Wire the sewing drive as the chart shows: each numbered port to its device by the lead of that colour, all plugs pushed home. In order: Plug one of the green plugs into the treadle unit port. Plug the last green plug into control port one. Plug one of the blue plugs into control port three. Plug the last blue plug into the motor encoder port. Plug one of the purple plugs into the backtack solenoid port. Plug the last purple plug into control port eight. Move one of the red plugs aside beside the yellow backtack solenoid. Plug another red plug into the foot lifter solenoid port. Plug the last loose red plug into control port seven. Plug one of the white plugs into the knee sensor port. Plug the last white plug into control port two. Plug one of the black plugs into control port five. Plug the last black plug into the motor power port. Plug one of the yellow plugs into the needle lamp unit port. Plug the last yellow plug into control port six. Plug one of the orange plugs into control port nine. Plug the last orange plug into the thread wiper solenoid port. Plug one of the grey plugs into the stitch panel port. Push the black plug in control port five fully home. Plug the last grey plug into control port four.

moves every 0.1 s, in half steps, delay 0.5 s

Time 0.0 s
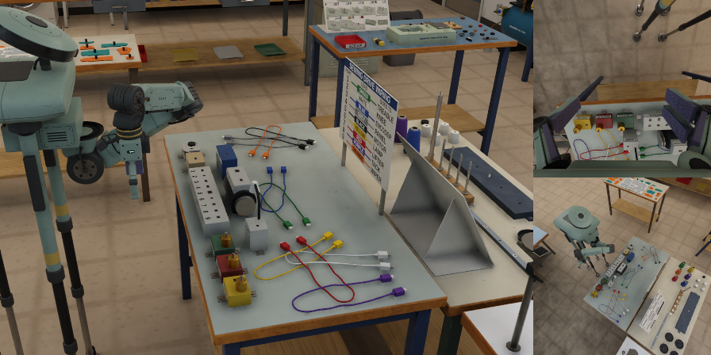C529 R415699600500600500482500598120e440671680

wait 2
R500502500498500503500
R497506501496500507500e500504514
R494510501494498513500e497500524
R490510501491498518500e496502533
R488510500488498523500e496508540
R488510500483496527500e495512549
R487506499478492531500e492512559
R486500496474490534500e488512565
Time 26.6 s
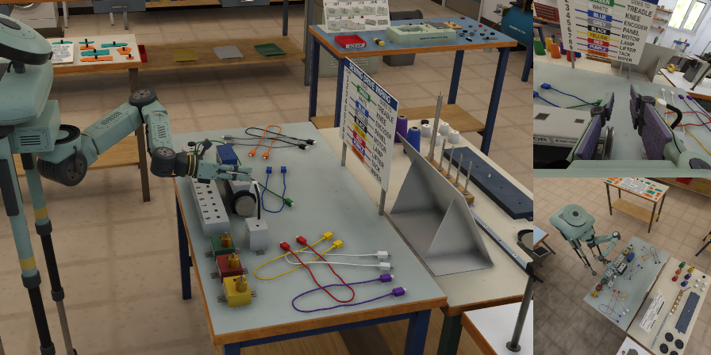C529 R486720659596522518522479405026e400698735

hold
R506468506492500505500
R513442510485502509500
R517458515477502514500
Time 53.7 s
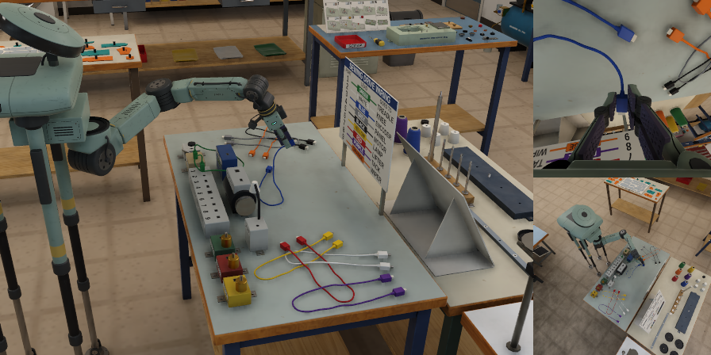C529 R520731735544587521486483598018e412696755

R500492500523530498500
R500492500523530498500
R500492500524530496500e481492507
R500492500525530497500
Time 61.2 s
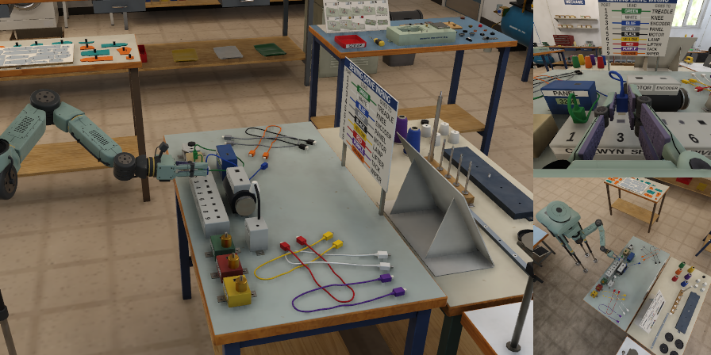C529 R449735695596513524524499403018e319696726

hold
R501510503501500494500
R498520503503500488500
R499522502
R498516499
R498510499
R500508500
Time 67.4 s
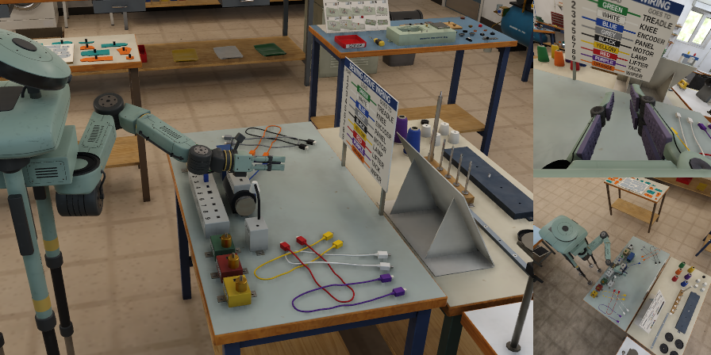C529 R511718672595516526530475408026e377691704

R494516541474490512500
R491520549470488514500
R491520549470486514500e483502501
R490518546471484513500e487516506
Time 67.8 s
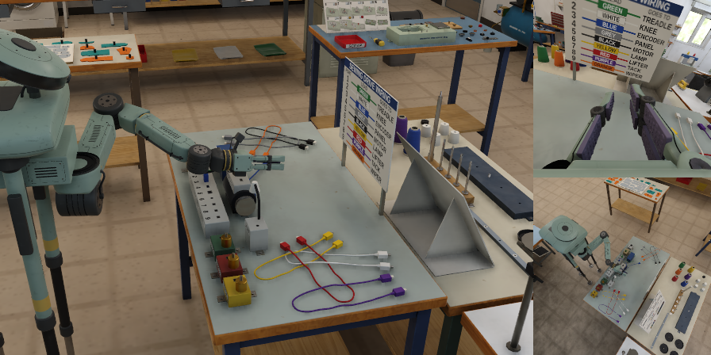C529 R510718672595516526530475408026e377691704

R491520549469484512500e489508503
R491520549471484513500e492492497
R489520548473482514500
R490518546473480514500
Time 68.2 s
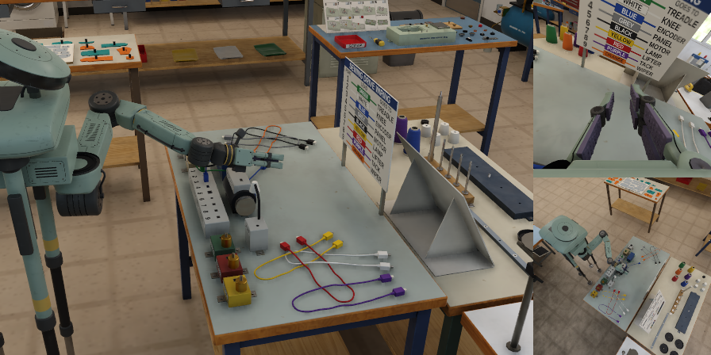C529 R509721680591529529538462416026e374689704

R492518547474480512500e503508502
R491518549474478512500e506526509
R490520546474478512500e510522506
R490520546475478513500
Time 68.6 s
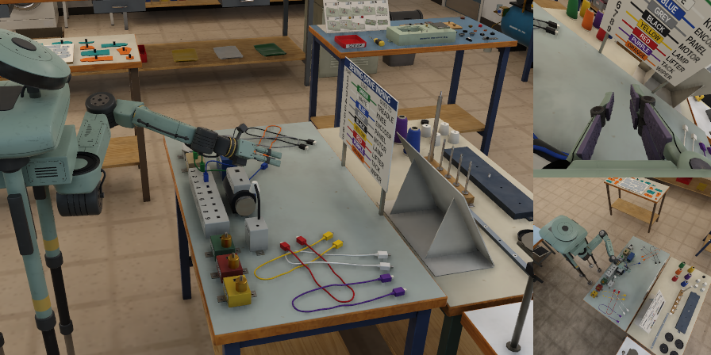C529 R507725691584544532552449432026e372690704

R491520549475476513500
R492518547478474512500
R490520546478474512500
R489520548479474511500
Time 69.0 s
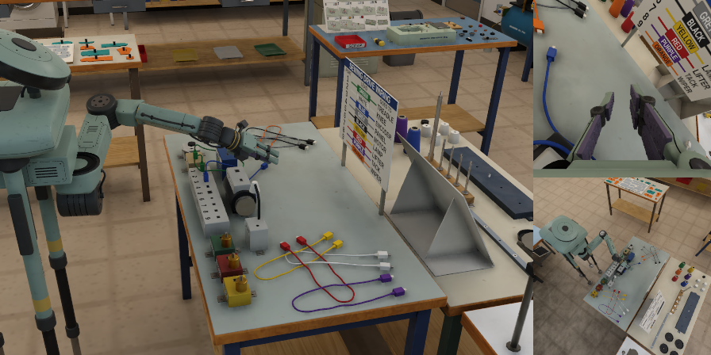C529 R505729701574558534566443452026e373691705

R489518548479472511500e523496498
R489518548481472512500
R490518546483472513500
R490520546483470513500
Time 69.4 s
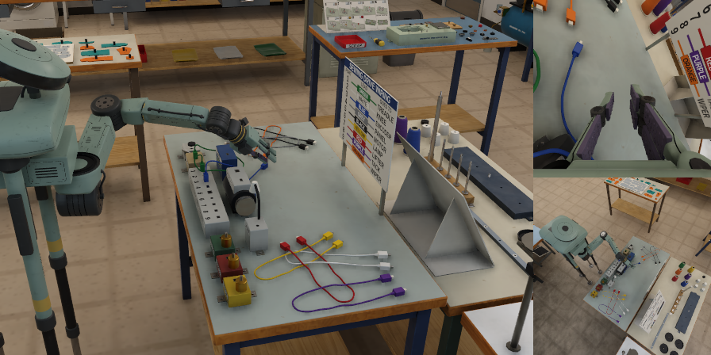C529 R504734711562571535579443476026e376692705

R490518546484470511500
R491518549485470512500
R491518549487470513500e540500492
R489518548487470513500e546498491
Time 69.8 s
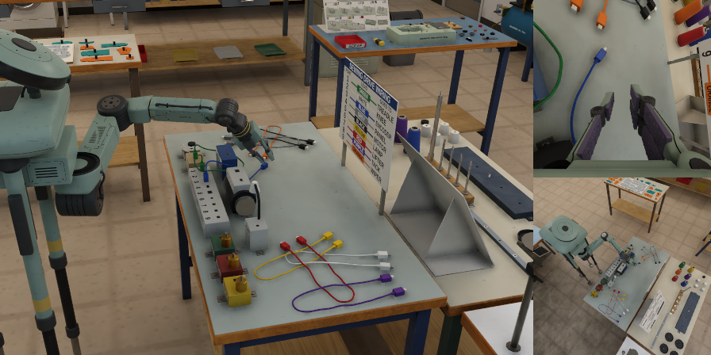C529 R501738721548581534586449501026e381692705

R490516543488464509500e543502491
R495510527484440492500e528504494
R499504509480414476500e511502497
R500500500479400466500e502500501
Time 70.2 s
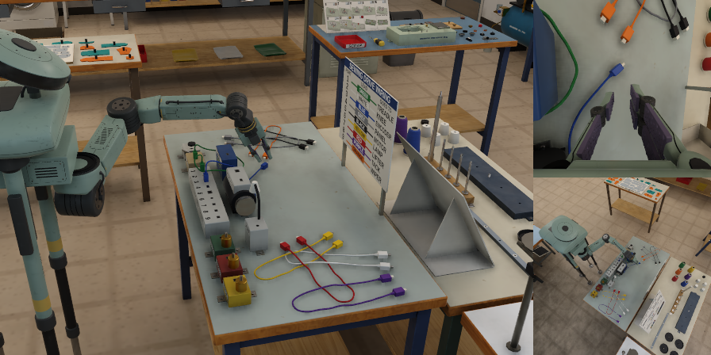C529 R500742732533589533587458526026e389694704

R500498500479398466500
R500500500479396466500
R500500500479400466500e500500500
R500502500477398465500
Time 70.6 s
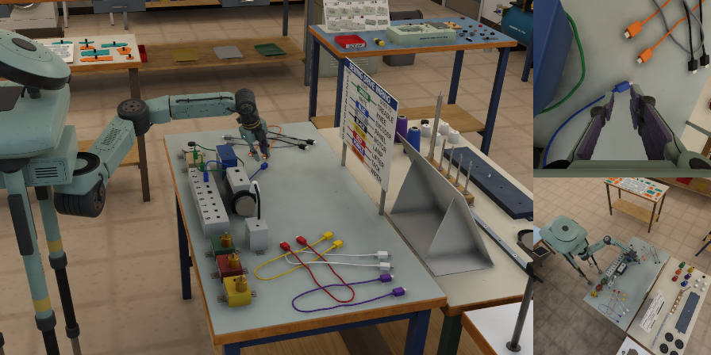C529 R498745739521593531570464561026e397695702

R500500500477400465500e500500500
R500500500477398465500
R500500500480406468500
R500500500487440480500
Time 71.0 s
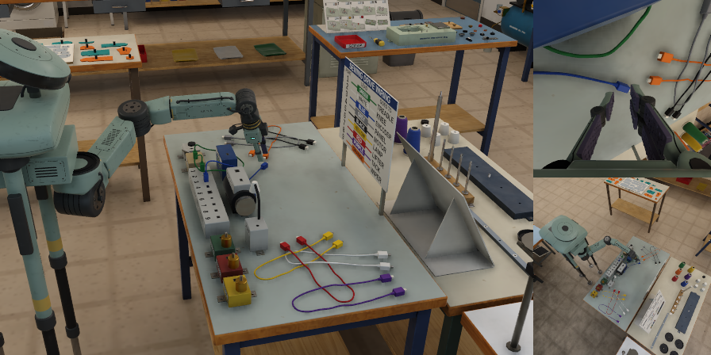C529 R498745739520593532498468595026e397695702

R500500500495480492500e500496500
hold
hold
R500502500500500500500
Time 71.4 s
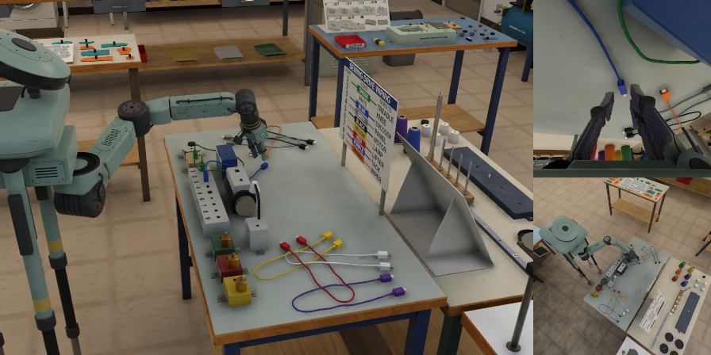C529 R498745739521593531427493569026e397696702

hold
hold
hold
R505524508499500502500
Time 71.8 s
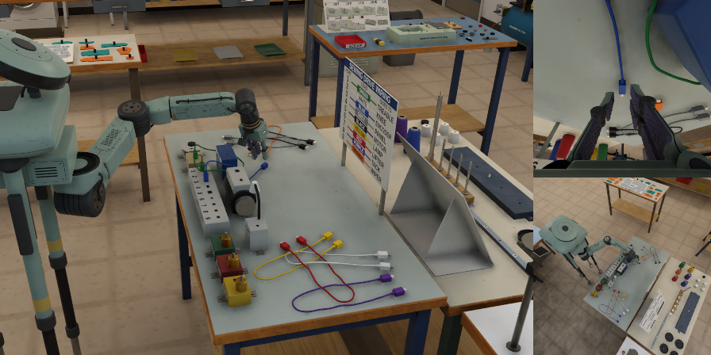C529 R498745739521593531417500555026e397696702

R509546515498500503500
R507550511
R503536502
R498522499
R500514500
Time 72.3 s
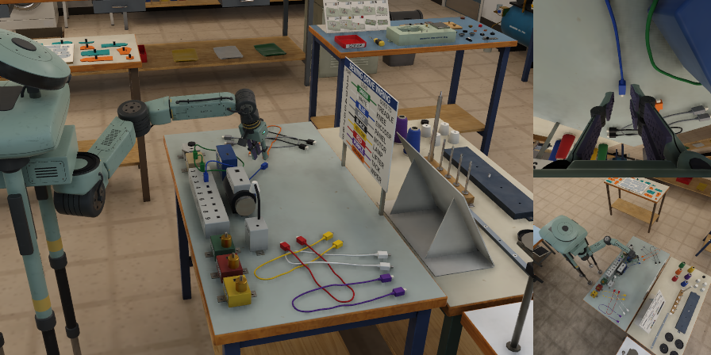C529 R498745739521593531417500555026e397696702

R500508500
hold
hold
R500500500498502499482
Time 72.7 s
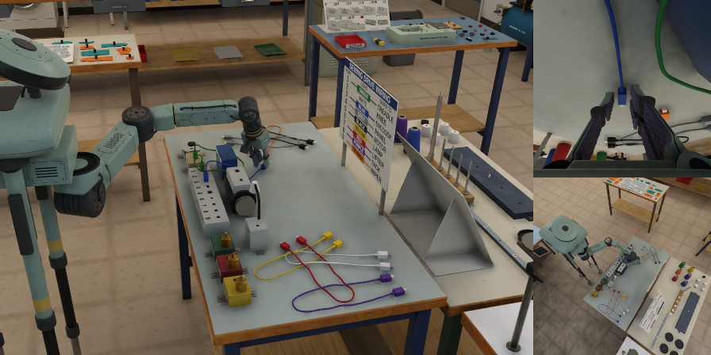C529 R499754741519593530416499555026e399701703

hold
R500500500500500500500
hold
hold
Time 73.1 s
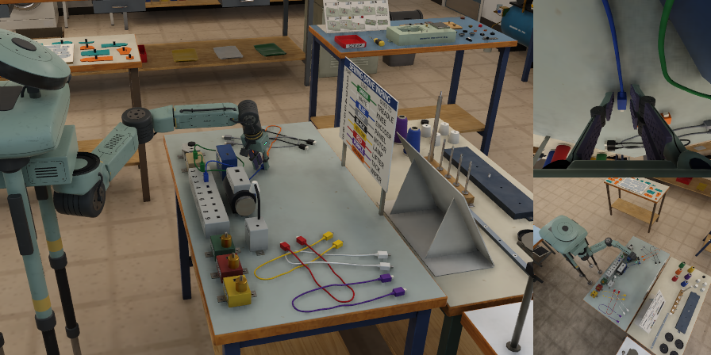C529 R499756741519593531417499555026e399702703

hold
hold
hold
R500496500
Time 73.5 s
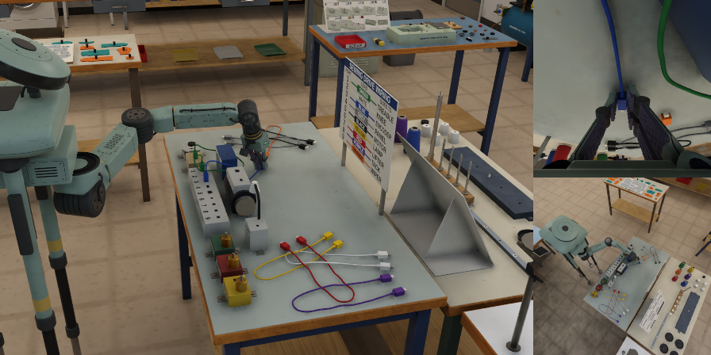C529 R499756741520593530417500555015e399702703

R500480500e502484497
R500462500e501474494
R500450500
R500444500
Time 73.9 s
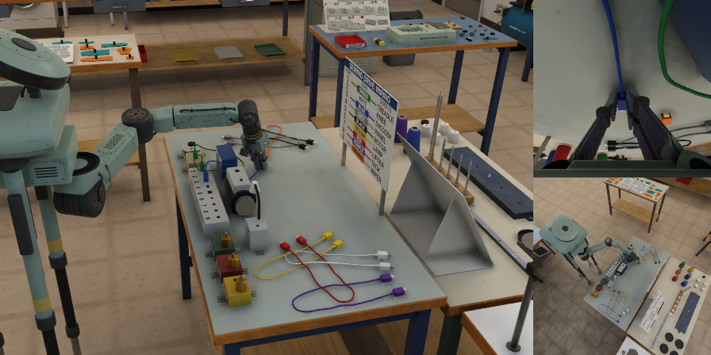C529 R499756741520593530417500555014e399702703

R500444500
R500444500
R500466500
hold
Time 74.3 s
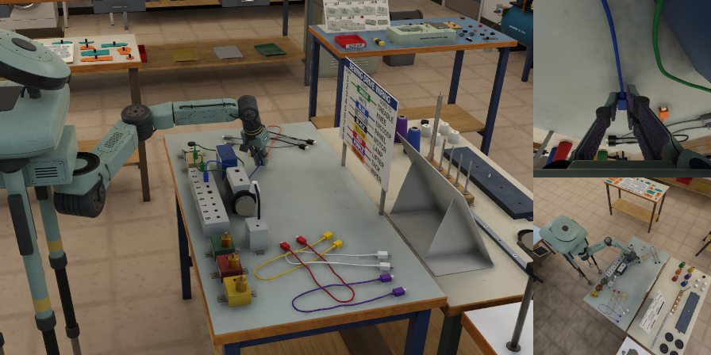C529 R499750741520593530417500556014e399699703

hold
R500500500
R499498497498498499500
R503492480486494496500
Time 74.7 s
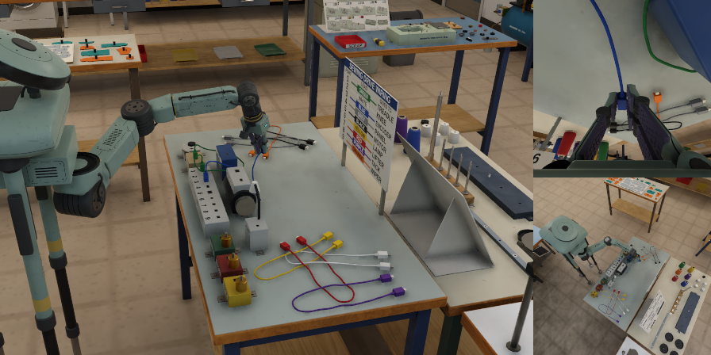C529 R499739741520593530417500556014e400695701

R507488462474490493500e504498498
R509484451468488492500
R507484450465488492500
R507486450466488493500
R509484451465486495500
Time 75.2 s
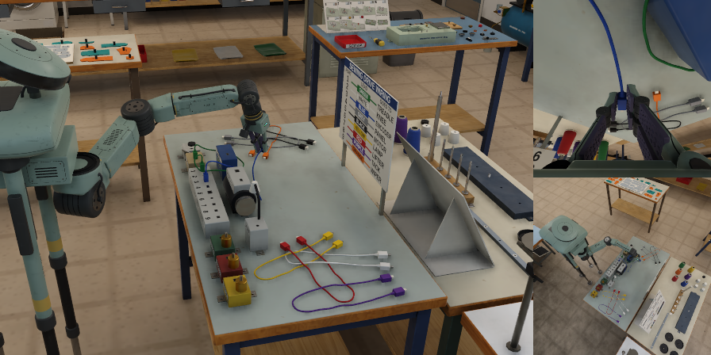C529 R499738741520593530417500555014e400694701

R506484452465488495500
R505484451464488497500
R502484452465486499500e506506499
R502484452465488499500e504506500
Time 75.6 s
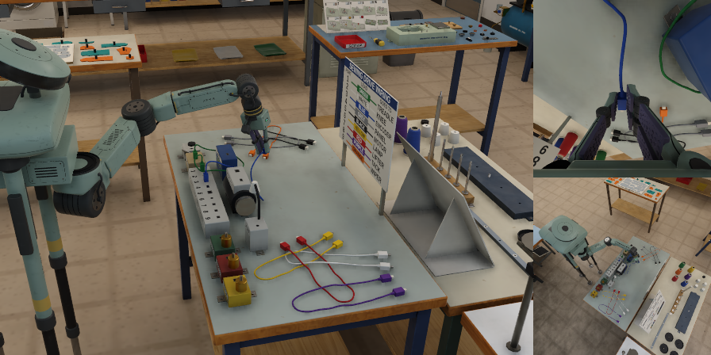C529 R501735731523597511413516546014e401695701

R499482452465488499500e501512503
R493484451466488502500e497518505
R487484452465490504500e494518506
R485484453465490504500e486518508
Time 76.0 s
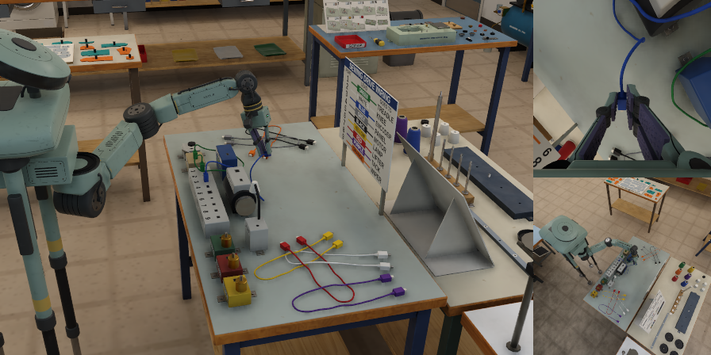C529 R502732721527596488410529531014e403698701

R482482456465490504500
R480484457464490506500
R477484457464492506500
R475484461464492508500
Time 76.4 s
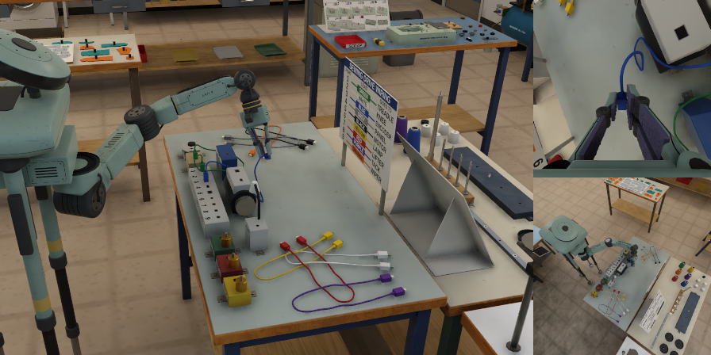C529 R501728710528590467407534514014e403700701

R473482460464492508500
R473482460465494511500e477524507
R473480460465496511500e480524506
R472482462465496511500e477528507
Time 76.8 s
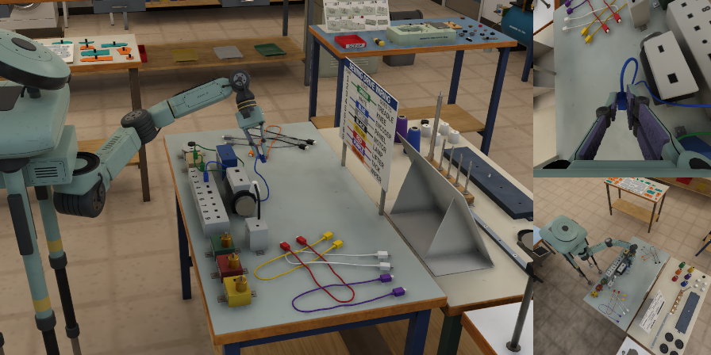C529 R497724700529579446405532498014e399704703

R474482463465496511500
R472486462464496513500
R474500463467498512500
R476516466471500513500
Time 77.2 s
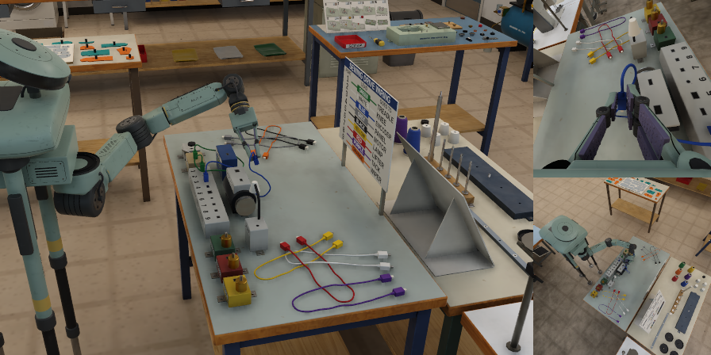C529 R492720691528565429404524484014e395710705

R485526479480500509500
R494526491
R498516499
hold
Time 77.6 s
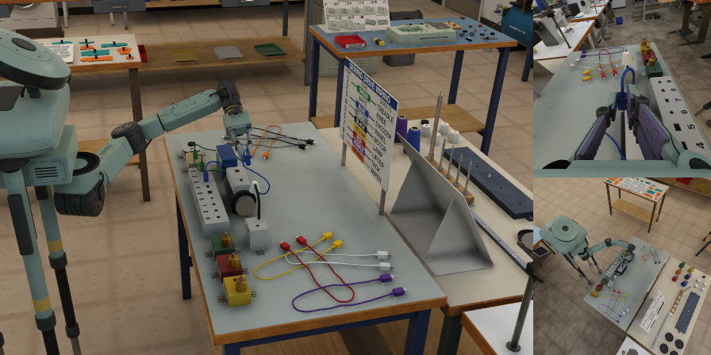C529 R486717683525547415403509477014e389717707

hold
hold
hold
hold
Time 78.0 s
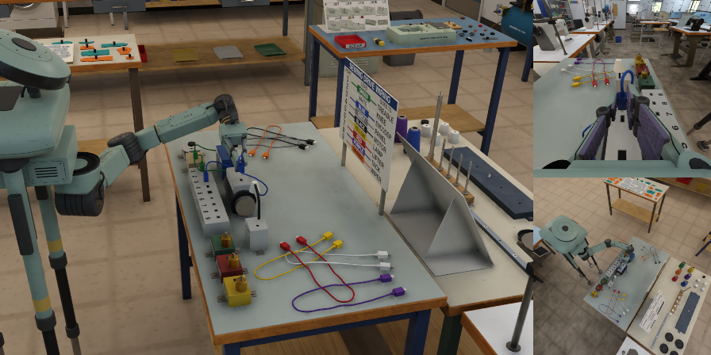C529 R482721678523536409403500475014e386726707

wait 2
R499502506498502499500
R497506512496502500500
R497510508
R499514502
R500514500
R500514500
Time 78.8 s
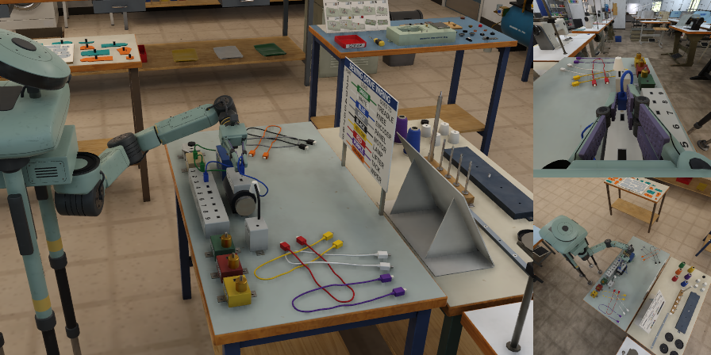C529 R482722678523536410403500476014e386726707

R500512500
R500508500e497498501
R500510500
R500514500
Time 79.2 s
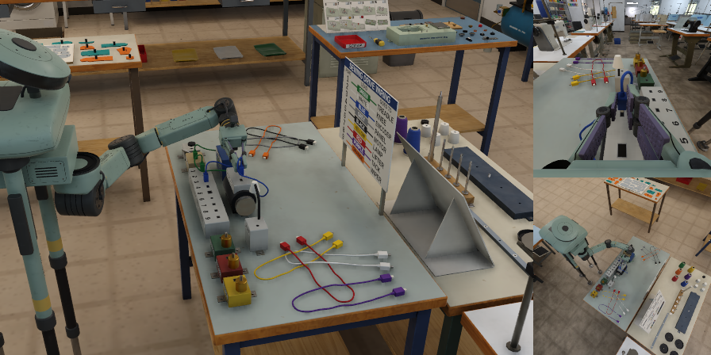C529 R482724679522534409403500476014e386728707

R502518501502500501500
R502524501505500503500
R500526500508500503500
R500528500508500503500
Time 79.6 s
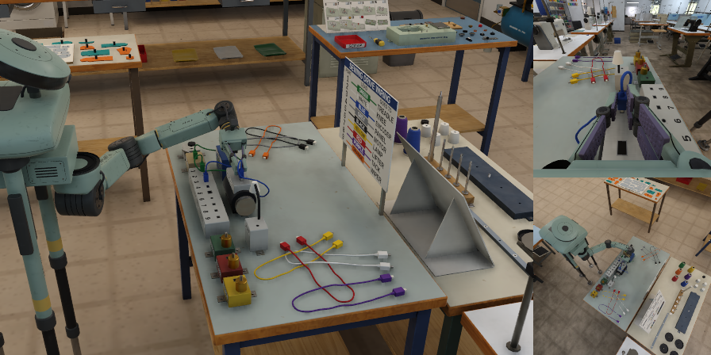C529 R482726679522534409403500476014e386729707

hold
R502524501
hold
hold
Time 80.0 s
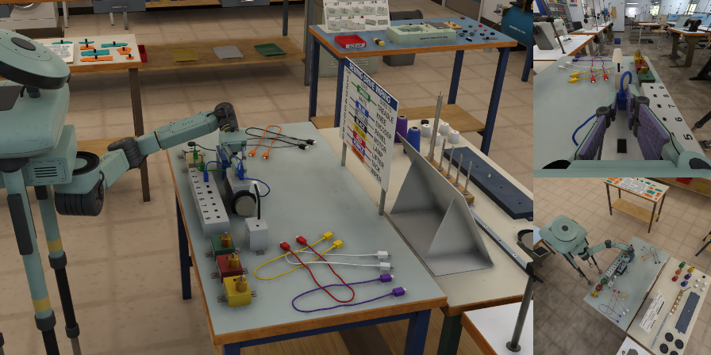C529 R481728680522534409403500476014e385730707

R502512501503500502500
R502502501499500502500
R502498501
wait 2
R500498500500500500512
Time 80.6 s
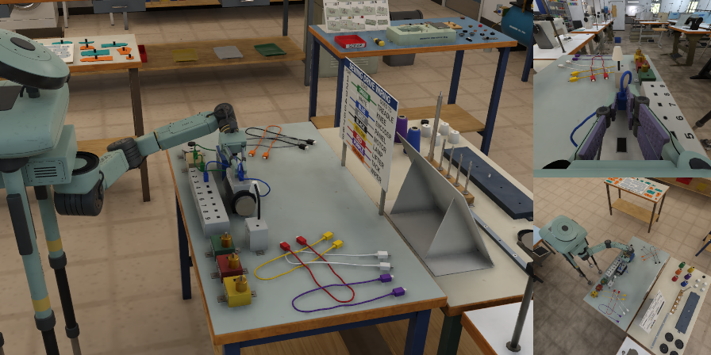C529 R481729680523535409403500476014e385730707

R500500500
hold
hold
hold
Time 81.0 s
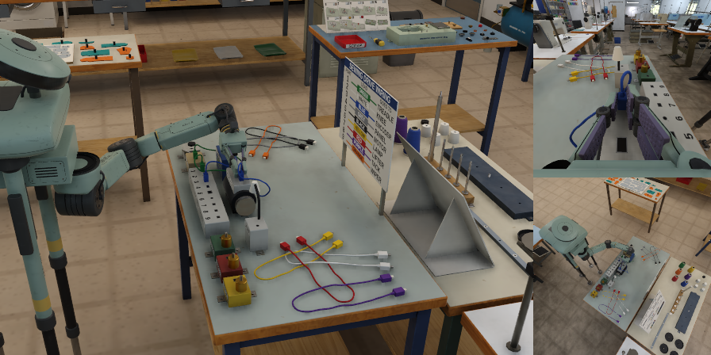C529 R482729680522534409403499476014e385730707

hold
hold
R494474525
R489444545e510458504
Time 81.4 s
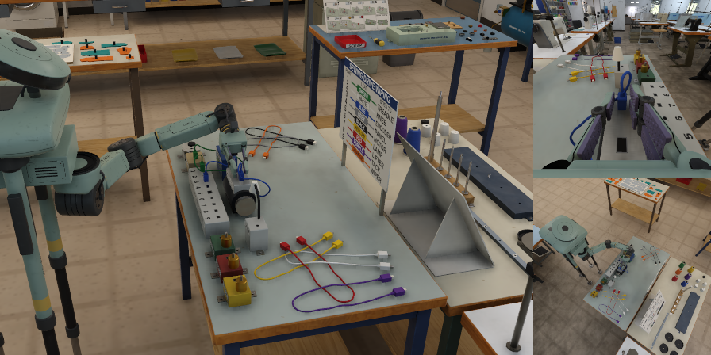C529 R482728680522534409403499476026e385730707

R490420539e512444503
R494418517502502497500e512448500
R499426506510504492500
R499444502517506487500
R500468500522506483500
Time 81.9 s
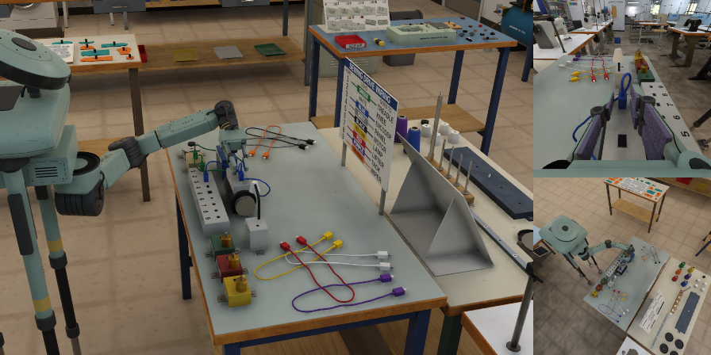C529 R481725683522534409403499476026e386729707

R500482500522506483500
R500492500515504491500
hold
hold
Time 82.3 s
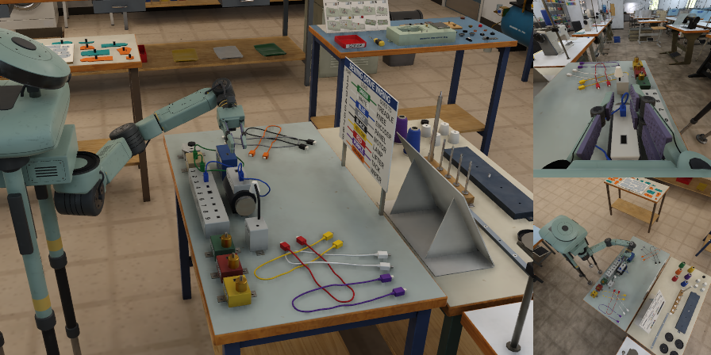C529 R480709687522538410403505478026e389717707

R500500500
hold
B502497500
B506490500
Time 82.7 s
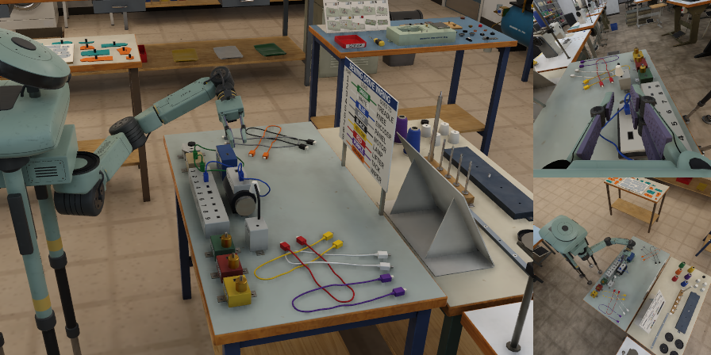C529 R480705687523547415403516483026e389712707

B511483500
B516476500
B520471500
B523466500
B525463499
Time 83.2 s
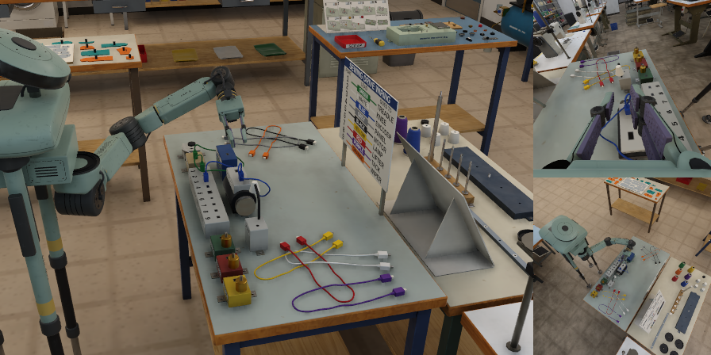C529 R480705687523547415403516483026e390712706

B526461499
B527460500
B527460500
B526462500
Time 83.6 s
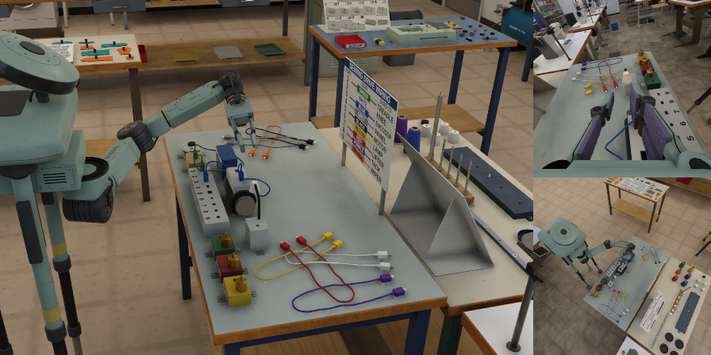C529 R489705677523547415403516483026e397712698

B523465500
B521469500
B518474500
B513480500
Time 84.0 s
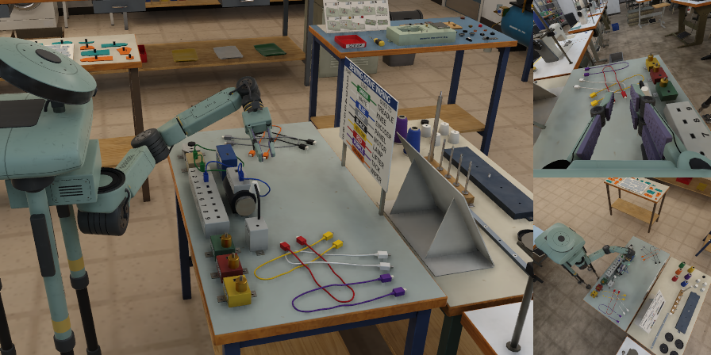C529 R503705661523547415403516483026e411712683

B509486500
B504493500
hold
hold
